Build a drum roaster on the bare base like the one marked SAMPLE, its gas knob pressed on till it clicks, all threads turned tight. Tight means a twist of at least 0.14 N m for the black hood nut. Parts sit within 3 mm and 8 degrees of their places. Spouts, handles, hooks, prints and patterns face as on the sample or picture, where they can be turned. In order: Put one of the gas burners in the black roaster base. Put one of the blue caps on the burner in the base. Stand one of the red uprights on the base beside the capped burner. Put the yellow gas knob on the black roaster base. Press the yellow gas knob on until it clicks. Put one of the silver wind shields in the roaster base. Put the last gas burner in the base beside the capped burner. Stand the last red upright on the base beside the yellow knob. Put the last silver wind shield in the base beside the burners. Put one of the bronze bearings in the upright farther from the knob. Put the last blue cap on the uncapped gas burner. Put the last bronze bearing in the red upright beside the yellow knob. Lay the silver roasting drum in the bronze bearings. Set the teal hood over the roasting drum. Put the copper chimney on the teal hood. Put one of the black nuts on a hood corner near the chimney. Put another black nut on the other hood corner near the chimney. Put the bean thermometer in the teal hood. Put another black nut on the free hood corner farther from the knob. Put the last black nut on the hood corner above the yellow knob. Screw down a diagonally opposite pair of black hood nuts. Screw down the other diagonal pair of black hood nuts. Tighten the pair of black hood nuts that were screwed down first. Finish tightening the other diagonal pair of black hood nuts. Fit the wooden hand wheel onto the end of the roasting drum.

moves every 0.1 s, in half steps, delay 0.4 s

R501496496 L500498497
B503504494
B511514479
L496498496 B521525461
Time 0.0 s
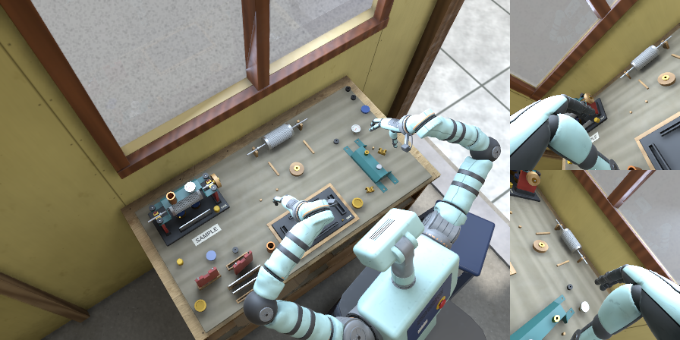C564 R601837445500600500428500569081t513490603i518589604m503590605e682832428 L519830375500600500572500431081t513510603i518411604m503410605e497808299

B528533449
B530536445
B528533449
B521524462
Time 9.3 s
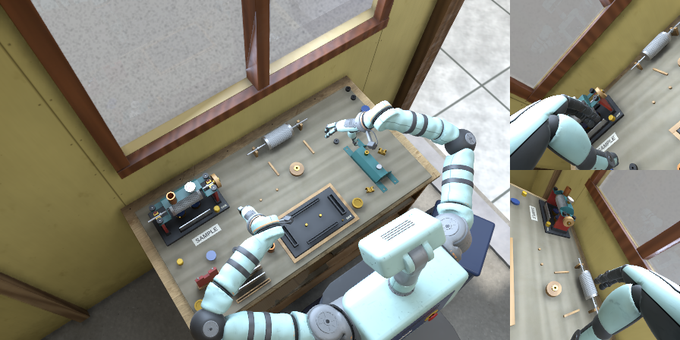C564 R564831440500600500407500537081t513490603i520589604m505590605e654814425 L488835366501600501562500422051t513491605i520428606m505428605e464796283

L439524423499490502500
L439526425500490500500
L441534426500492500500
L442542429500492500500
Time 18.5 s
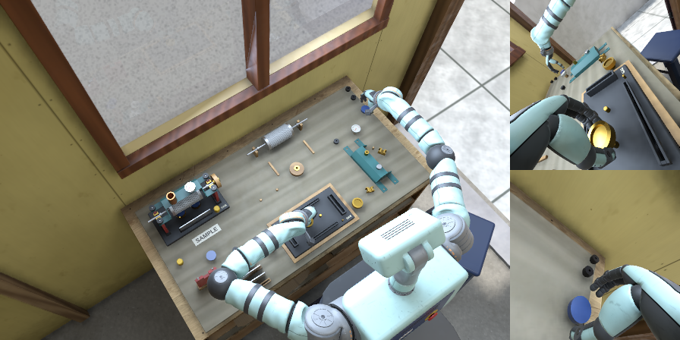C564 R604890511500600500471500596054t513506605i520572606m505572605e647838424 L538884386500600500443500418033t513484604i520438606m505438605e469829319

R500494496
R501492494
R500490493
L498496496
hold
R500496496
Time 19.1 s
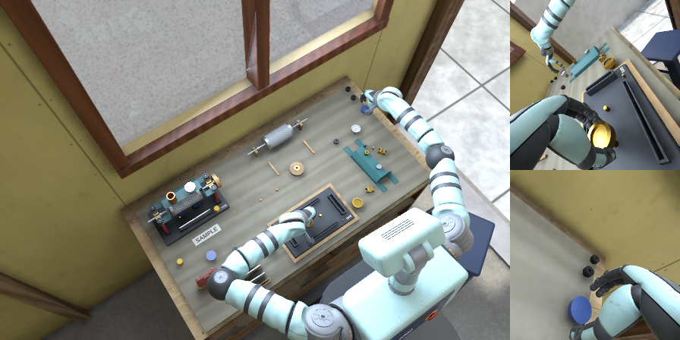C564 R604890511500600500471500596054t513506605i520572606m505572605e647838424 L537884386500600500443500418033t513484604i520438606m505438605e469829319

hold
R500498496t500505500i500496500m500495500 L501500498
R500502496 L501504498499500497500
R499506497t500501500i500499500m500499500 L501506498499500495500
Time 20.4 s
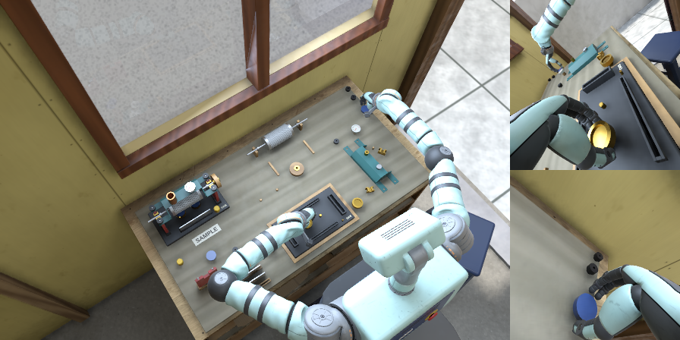C564 R604893511500600500471500596040t513514605i520567605m505566605e646840424 L537888386502600498443500418033t513484604i520438606m505438605e469832318

hold
Rt500504500i500496500m500496500 Lt500491499i499505499m500505499
Rt500505500i500495500m500495500 Lt500498500i500501500m500501500
Rt500505500m500495500 Lt500501500i500499500m500499500
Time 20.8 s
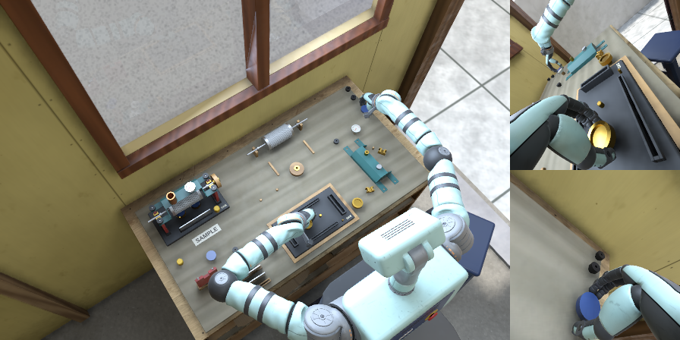C564 R604894511500600500471500596044t513511605i520567605m505568605e645840424 L537889386502600498443500418033t513484604i520438606m505438605e469833318

Rt500505500i500495500m500495500 Lt500501500i500498500m500498500
Rt500504500i500495500m500495500 Lt500502500i500498500m500498500
Rt500504500i500495500m500495500 Lt500502500i500497500m500497500
Rt500501500i500499500m500499500 Lt500505500i500494500m500494500
Rt500506499i500498499m500498499 Lt500504500m500495500
Rt501512498i499495499m500496499 Li500497500
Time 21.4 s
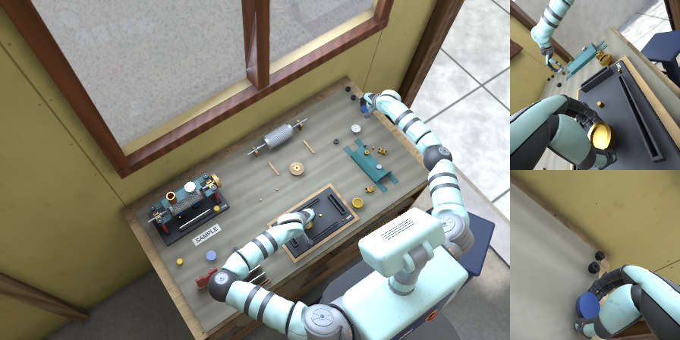C564 R604894511500600500471500596034t513516605i520562605m505562605e645840424 L537889386502600498443500418037t513486605i520437606m505437606e469833318

Rt501515497i499493499m500494498 Lt500501500
R500492496i499493499 L499494497
R500478496t501515497i499491499m500493498 L499486497
R496464491i499491498 L499474497
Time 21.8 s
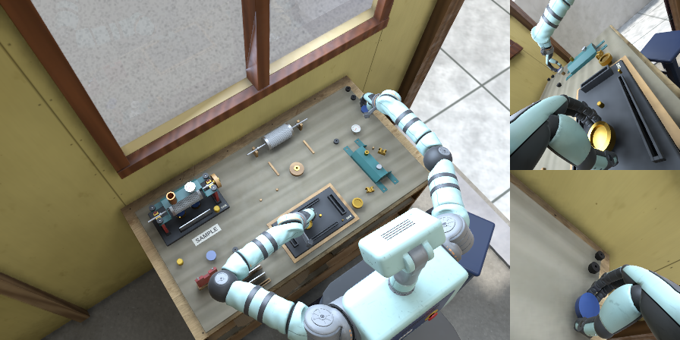C564 R604894511500600500471500596032t513516605i520561606m505560605e645840424 L537889386502600498443500418046t513490605i520432606m505432606e469833318

R490448478500498500500 L499458497
R483438462500490500500 L494446494500498500500
R469442438500478500500 L481438484500490500500
R458450418500468500500 L463438476500482500500
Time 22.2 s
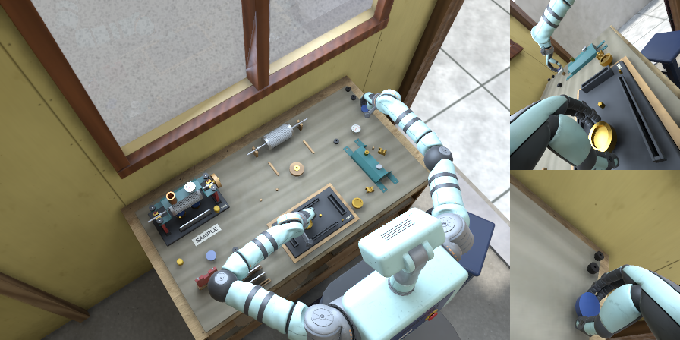C564 R604893511500600500471500596030t513518605i520560606m505560605e646840424 L537888386502600498443500418048t513491605i520431606m505431606e469832318

R450462406500464500500 L447446467500474500500
R448470403499462502500 L437458461500470500500
R448476403497462501500 L429468459499470502500
R448482403497464501500e515490495 L427474458499470502500
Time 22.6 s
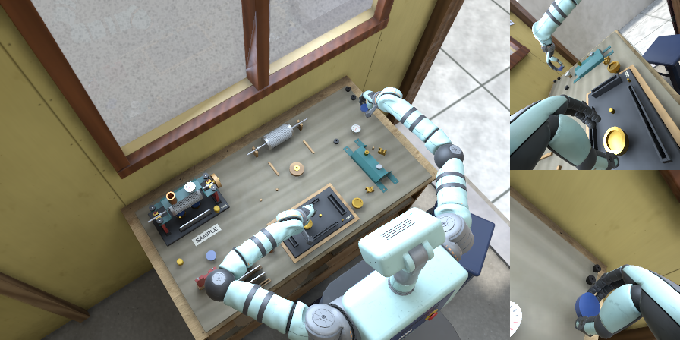C564 R600882503501600500463500593029t513518605i520560606m505559605e655836423 L535877385502600498446500416048t513491605i520431606m505431606e467824316

R447486400497464501500 L426478457499470502500
R447486400499462502500 L426482457499468502500
R447490400499462502500 L427486455499468502500
R448490403498462499500 L426486457499470502500
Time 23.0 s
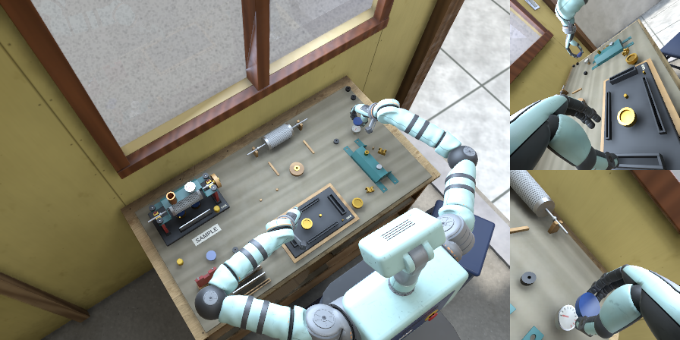C564 R589876483501600501439500579029t513518605i520560606m505559605e663834421 L522868377502600499465500406048t513491605i520431606m505431606e463815301

R448490403498462499500 L426488457499470502500
R446492402497462501500 L424490456499470502500
R446494402499464502500 L427490455499470502500
R447494400499464502500 L427492455502468501500
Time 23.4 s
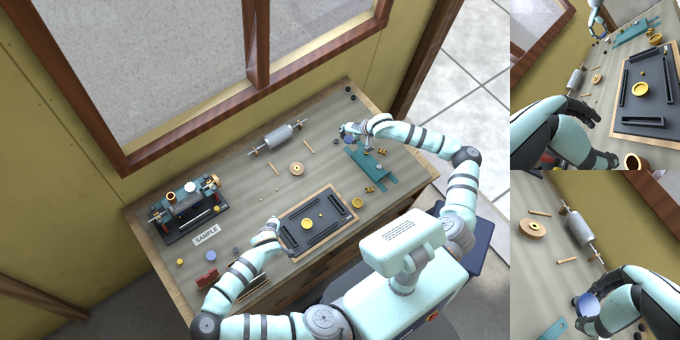C564 R578873462500600501420500560029t513518605i520560606m505559605e665833420 L505864368502600499488500401048t513491605i520431606m505431606e462808283

R451494402497462501500 L426494457502468501500
R450496404498462499500 L426494457499470502500
R448498403500464500500 L426498457499470502500
R448498403499464502500 L426500457499468502500
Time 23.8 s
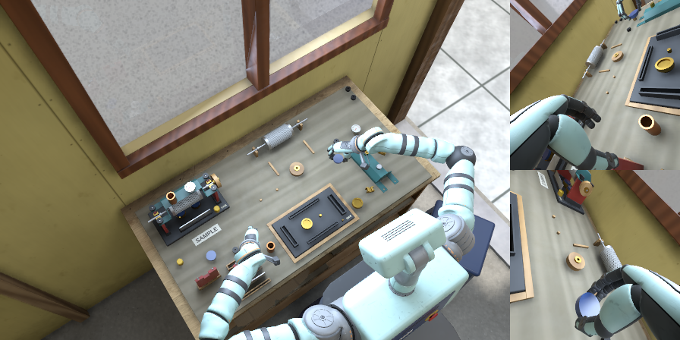C564 R566872440500600501406500535029t513518605i520560606m505559605e661835421 L489862358501600499511499401048t513491605i520431606m505431606e465802267

R450500404497464501500 L426504457499468502500
R450504404498466499500 L428512456501472503500
R451508405500470500500 L437522461501478503500
R456514412499478502500 L447530467499486502500
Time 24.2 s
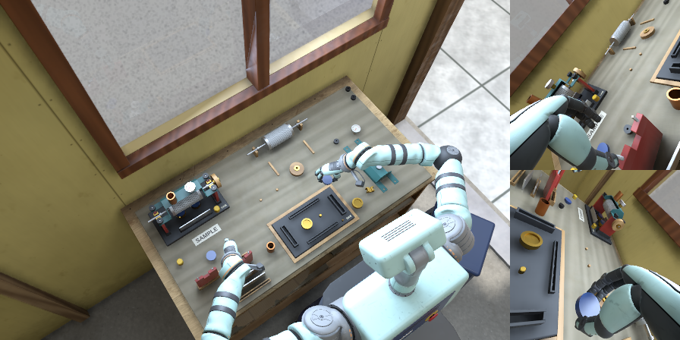C564 R555872419501600501400501508029t513518605i520560606m505559605e650838423 L472862349501600500534500406048t513491605i520431606m505431606e471797255

R463526428e444538486 L464538479
R475532448e459540483 L481538489
R488530472 L496530495
R499522490 L503518499
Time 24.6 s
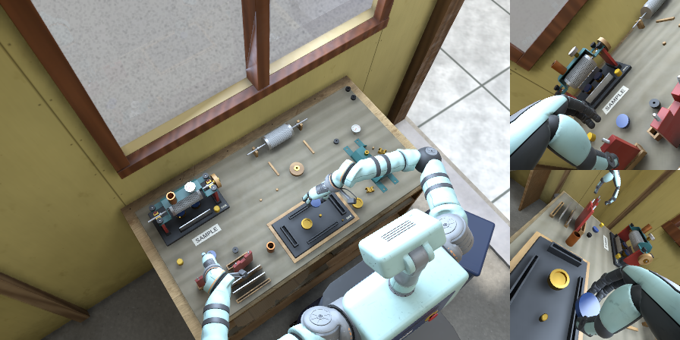C564 R543874398501600501402501483029t513518605i520560606m505559605e635842424 L456865340500600500553500415048t513491605i520431606m505431606e475795250

R504512498 L504508500
R504502500
R503498499 L503498499
hold
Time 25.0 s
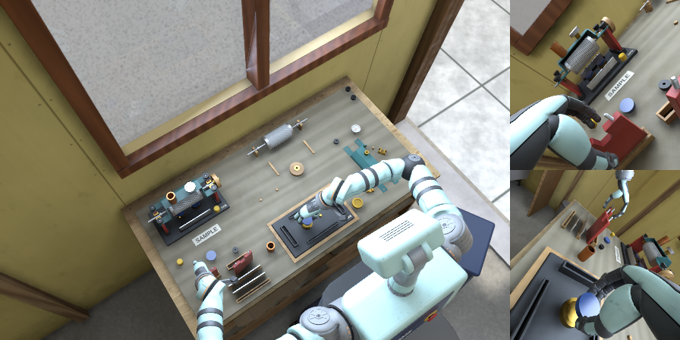C564 R537880386501600500402501478029t513518605i520560606m505559605e626849421 L450874336500600500556500417048t513491605i520431606m505431606e474797251

hold
Rt502515496i499492498
hold
hold
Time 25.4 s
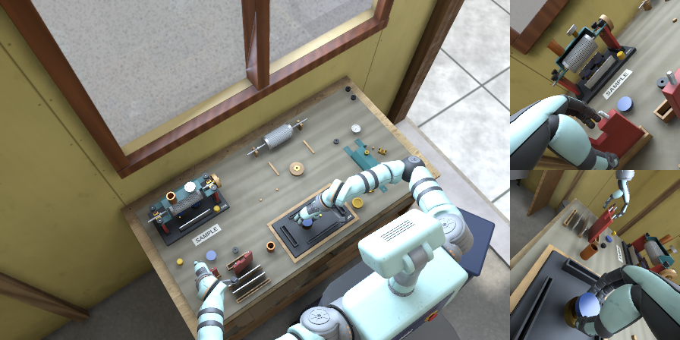C564 R537883386500600500402500478029t513518605i520560606m505559605e626850420 L450875336500600500556500417048t513491605i520431606m505431606e473797251

R503498502 L504496500
R505500503 L506496501
hold
hold
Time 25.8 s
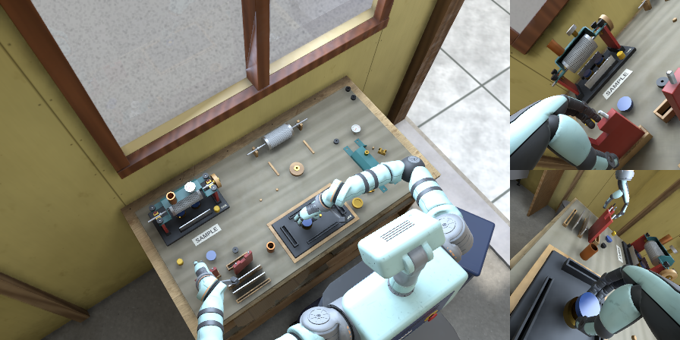C564 R537883386500600500402500478029t513518604i520560605m505559605e626850420 L450875336500600500555500417048t513491605i520431606m505431606e473797252

hold
L503498499t500495500i500504500m500506500
R504500498 L503502499500498500500t500489500i500510500m500511500
R504504498499500502500 L503506499t500488500i500512500m500512500
R501504498 L503508499t500498499i500502499m500502499
R501502498 L503508499t500493499i500504499m500504499
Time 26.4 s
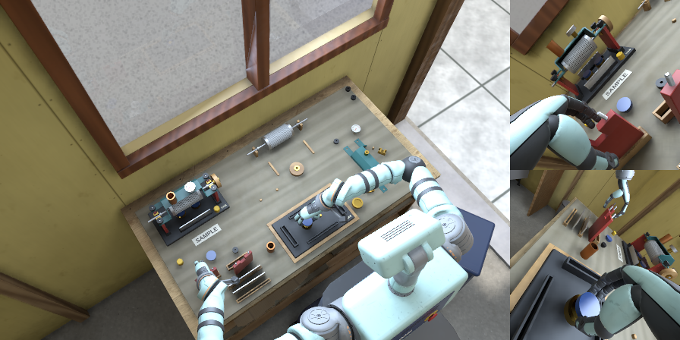C564 R537883386500600500402500478029t513518604i520560605m505559605e626850420 L450875337500600500555500417048t513491605i520431606m505431606e473797252

R503502499 L503508499t500497500i500503500m500502500
R503504499 L504508498t500496500i500504500m500503500
R503504499 L504508498t501493498i499505499m500505499
R503502499 L503506499t500499500i500501500m500501500
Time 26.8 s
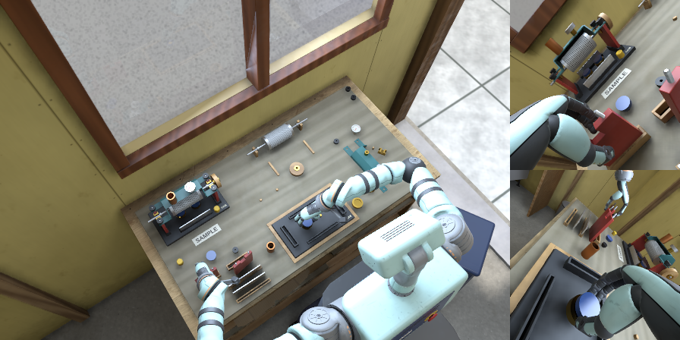C564 R537884386500600499402500478029t513518604i520560605m505559605e627851420 L450877337500600500556500417028t513481605i520441606m505441606e472798252

R503500499 L503502499t500495499i500503499m500503499
Lt499502501i500499501m500499501
hold
hold
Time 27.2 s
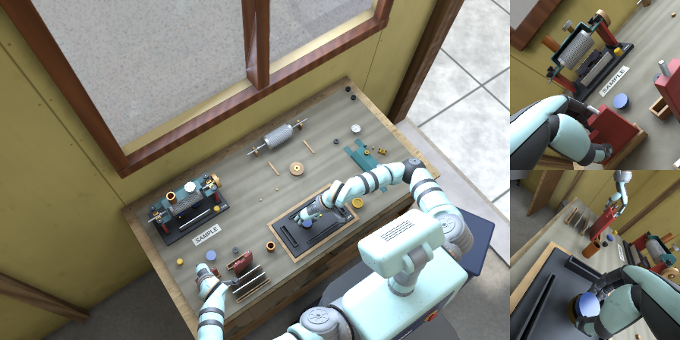C564 R537885386500600499402500478029t513518604i520560605m505559605e627852419 L451880337500600500556500417021t513477604i520444605m505443605e472799253

Rt501511498i499494499m500495499 Lt500499500i500502500m500503500
Rt500504500i500498500m500498500 Lt500495500i500506500m500506500
Rt500499500i500501500m500501500
Rt500499500i500501500 Li500506500m500506500
Rt500499500i500502500m500502500 Lt500496500i500506500m500506500
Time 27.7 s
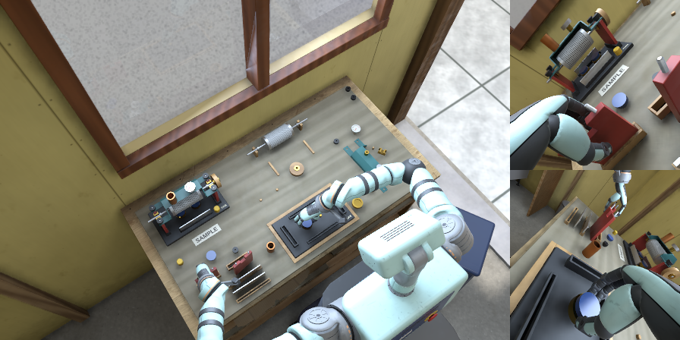C564 R537886386500600499402499478029t513518604i520560605m505559605e627852419 L451880336500600500556500417020t513477604i520444606m505444606e472800253

Rt500498500i500503500m500503500 Lt500496500i500506500m500506500
R503498499t500495500i500506500m500507500 Lt500501500i500506499m500500499
Rt500494500m500506500 Lt500497499i500502499m500502499
Rt500497500m500504500 Lt501492497i499503498m499504497
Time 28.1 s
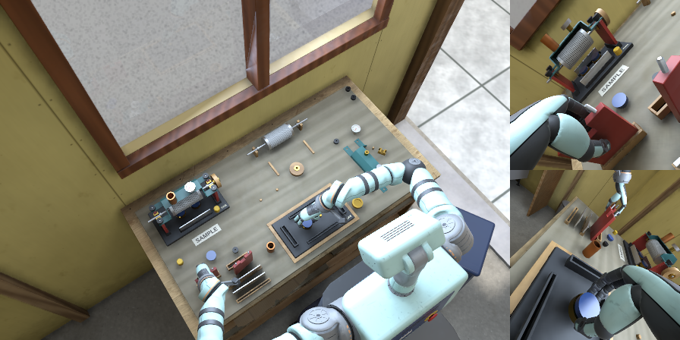C564 R537886386500600499402500478033t513516605i520561606m505561605e627852419 L451880337500600500556500417009t513472604i520450606m505451606e472800253

Ri500501500 Lt501486496i499504498m499506498
R503496499t500501500 L503494499t501488496
R503486499 L503482499i499505498
R503476499 L503466499m500506497
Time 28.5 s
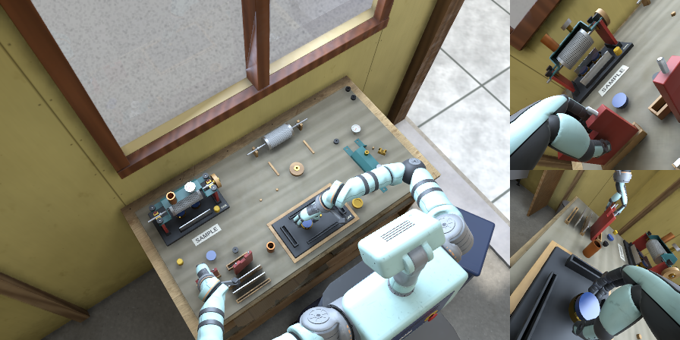C564 R537886386500600499402500478043t513511605i520567606m505567605e627853419 L451880337500600500556500417008t513473605i520453606m506453605e472799253

R508464502 L503444499
R516456509 L504426500502504501500
R531458527500492500500 L510414503502514501500
R548466544500484500500 L515410506502526501500
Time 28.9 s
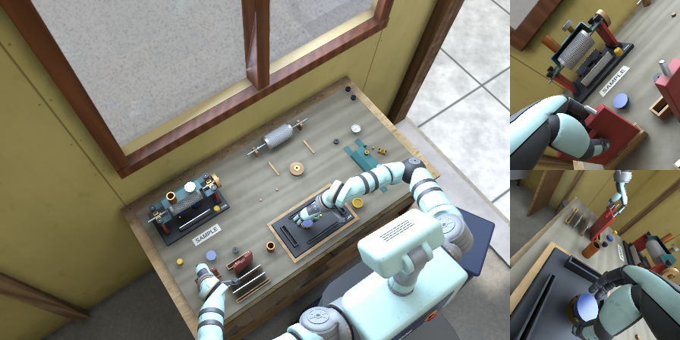C564 R537884386500600499402500478043t513511605i520567606m505567605e627852419 L450878337500600500556500417006t513471604i520453605m505453606e472799253

R560476556499480502500 L523414511502534501500
R564484561500478500500e571486502 L535424516502538501500
R566490562500478500500 L545438522502538501500
R566494562500476500500 L554448527502538501500
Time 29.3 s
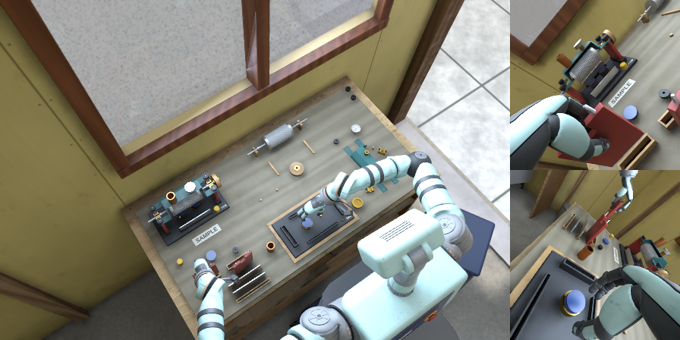C564 R541876390500600500403500474043t513512605i520567606m505567605e630846422 L451863337499600501550501413006t513471604i520453605m505453605e476794249

R566494562501476498500 L562460532501538503500
R566496562501476498500 L568472535501538503500
R566498562501476498500 L569482536502538501500
R566498562501476498500 L572488535502538501500
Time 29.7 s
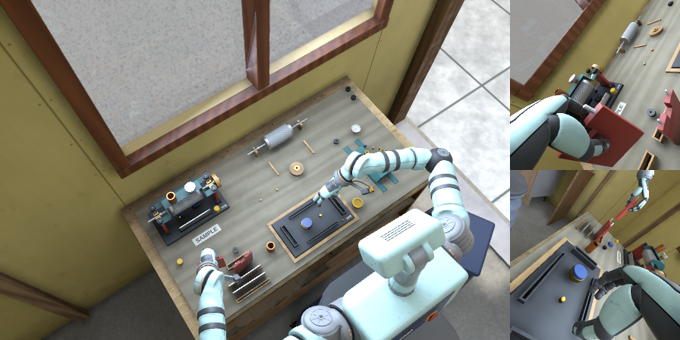C564 R555873404499600499409499459043t513512605i520567606m505567605e646842423 L459848341499600502524502403006t513471604i520453605m505453605e479791246

R566500562501476498500 L572492535501538503500
R566500562500476500500 L572494535501538503500e471514550
R566502562500476500500 L569498536502538501500e472512556
R566502562503474499500 L571502537502538501500
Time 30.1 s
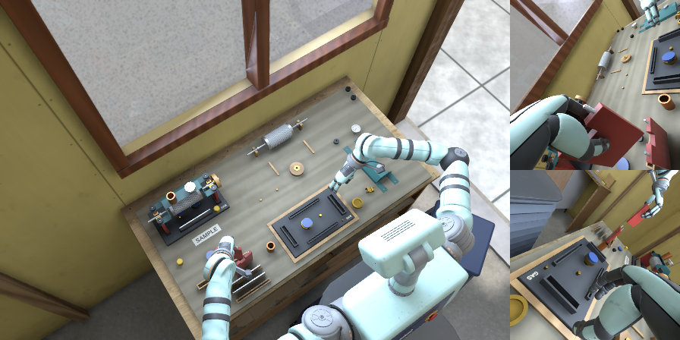C564 R570873417500600500418499443043t513512605i520567606m505567605e658838422 L474843349498600503495503400006t513471604i520453605m505453605e475793250

R564504561504474498500 L570506534501536503500
R564504561502476497500 L570508534501536503500
R565506559501476498500 L570512534501538503500
R565510559501476498500 L569514533501538503500
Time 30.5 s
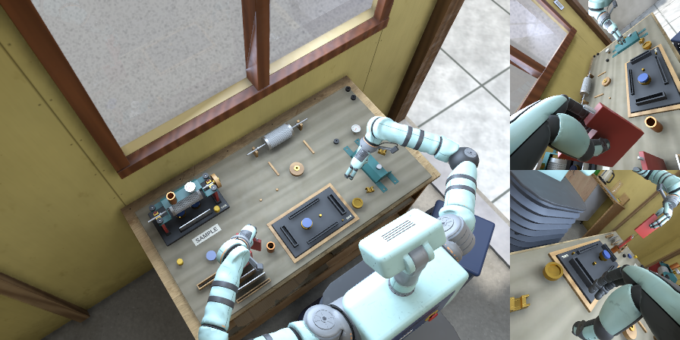C564 R584873431499600499430499428043t513512605i520567606m505567605e664835420 L489843357497600505466503406006t513471604i520453605m505453605e469796260

R564512561502476497500 L566520534501536503500
R562516560502476497500 L562528532501536503500
R558522555501482498500 L558540527501536503500e499532581
R552530546501488498500 L551550523501534503500e501538570
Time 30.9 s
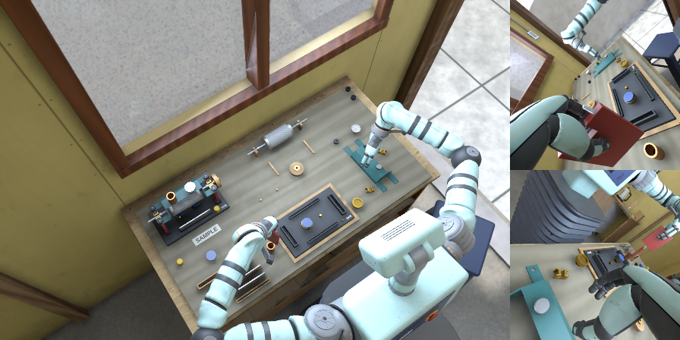C564 R598875445499600500445499417043t513512605i520567606m505567605e665832420 L504846365496600506441502419006t513471604i520453605m505453605e464801276

R536536533 L537558517502520501500e504544553
R521538519 L523562509502506501500e502540532
R510530506 L509550501e501530514
R504520498 L502532497500500500500
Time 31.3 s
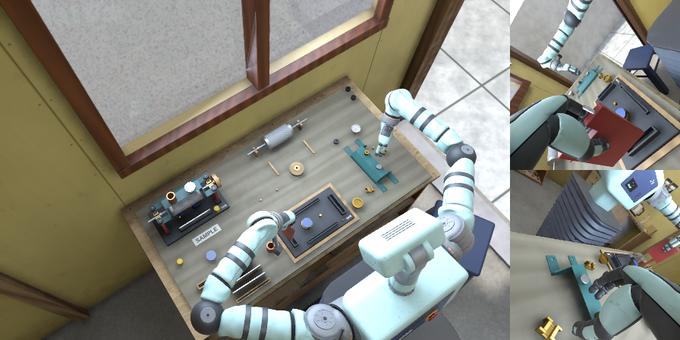C564 R611880458499600499458499409043t513512605i520567606m505567605e661832422 L518855373495600507421500439006t513471604i520453605m505453605e462807293

R499510497 L500514496
R499504497
L501498498
hold
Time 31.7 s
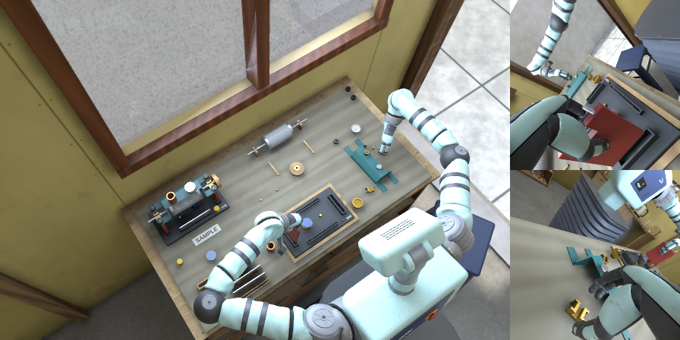C564 R616888462499600499459499409043t513512605i520567606m505567605e657836422 L522867375495600507417500444006t513471604i520453605m505453605e462815301

hold
hold
hold
hold
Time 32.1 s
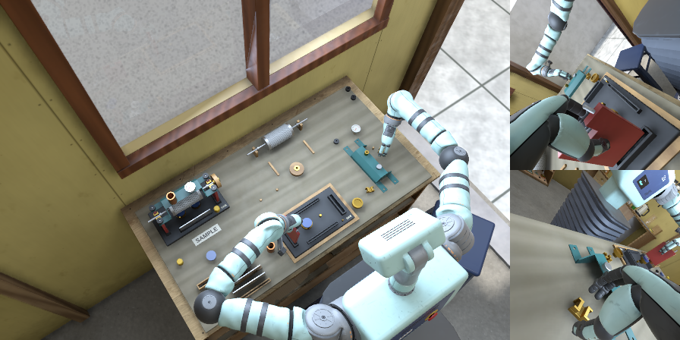C564 R616889462500600500459500409043t513512605i520567606m505567605e657837422 L522869375495600507417500444006t513471604i520453605m505453605e462817301

R499496495 L499496495
R497496494
hold
L499496497
R501496498
Rt500503500i500497500m500497500
R499498497t500505500i500495500m500495500 L502500497504502500500
